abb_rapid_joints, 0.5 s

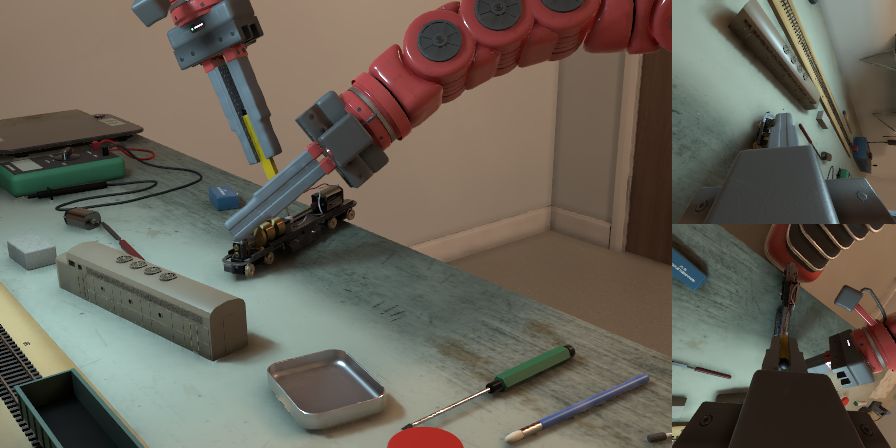R joints -14 28 22 -4 15 -30 120, 589 -255 946, -18 35 -92, -40 83 39, 10. L joints -28 9 -10 15 -49 -12 110, 654 -185 899, 79 -22 -57, 43 -45 78, 0. Torso joints 831. Camera 991 447 1140, -54 -78 -32, -82 58 -3
T_ROB_R: MoveAbsJ [-13.5,28.2,22.2,-3.7,15.2,-30.5,120.4], vmax, fine, tool0;
T_ROB_R: g_MoveTo 9.9;
T_ROB_L: MoveAbsJ [-27.8,8.9,-9.9,14.6,-48.6,-12.5,110.4], vmax, fine, tool0;
T_ROB_L: g_MoveTo 0.0;
Set_torso [830.8];

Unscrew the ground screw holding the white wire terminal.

T_ROB_R: MoveAbsJ [-12.5,28.0,21.4,-3.3,15.8,-30.8,121.4], vmax, fine, tool0;
T_ROB_R: g_MoveTo 0.5;
T_ROB_L: MoveAbsJ [-27.7,9.0,-9.9,14.5,-48.5,-12.5,110.2], vmax, fine, tool0;
